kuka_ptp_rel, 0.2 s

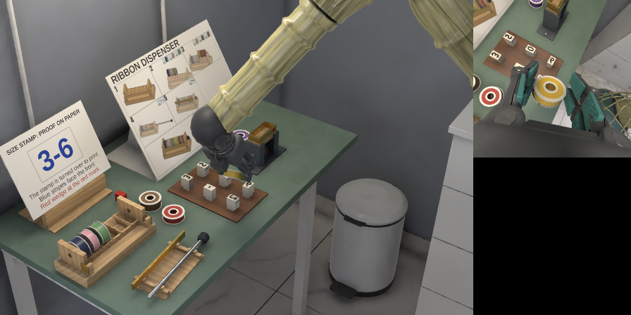R joints 140 8 4 100 -46 -66 -38, 716 -374 157, -23 -52 -82, -91 41 0, 55. Torso joints 563. Camera 754 986 1153, -2 -81 -58, -100 3 0

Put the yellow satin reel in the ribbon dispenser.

PTP_REL {A1 -2.01, A2 2.30, A3 2.95, A4 -6.37, A5 4.28, A6 -0.47, A7 -1.92}
GRIP(45.2)
